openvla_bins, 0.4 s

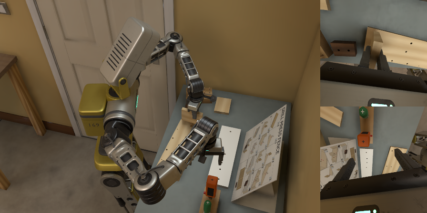R 174 215 1340, 5 69 72, -100 1 6, 104. L 182 45 1775, 5 69 73, -40 68 -61, 18. Base. Camera 1445, -5 -69 -73

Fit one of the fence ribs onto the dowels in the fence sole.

128 128 128 128 128 128 240 129 138 139 128 128 128 0 128 128 128
